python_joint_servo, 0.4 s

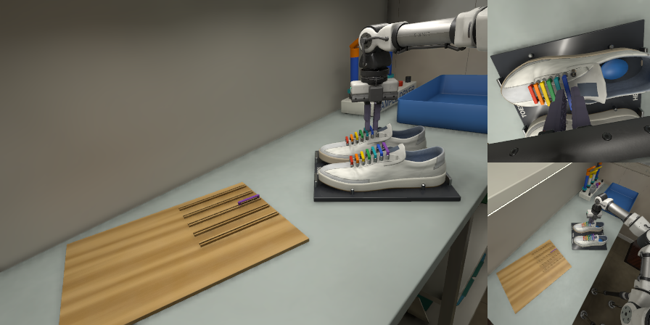R joints 85 99 -97 68 -77 86 38, 646 -488 912, 2 1 -100, -82 -58 -3, 9. Torso joints 613. Base. Camera 261 297 1212, 71 -58 -40, -67 -72 -14
arm.servo_j([1.479, 1.735, -1.696, 1.193, -1.352, 1.499, 0.655])
arm.gripper.move(0.009)
torso.move(0.613)
base.move(0.000, 0.000, 0.000)

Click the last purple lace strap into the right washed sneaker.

arm.servo_j([1.474, 1.742, -1.692, 1.183, -1.343, 1.512, 0.650])
arm.gripper.move(0.020)
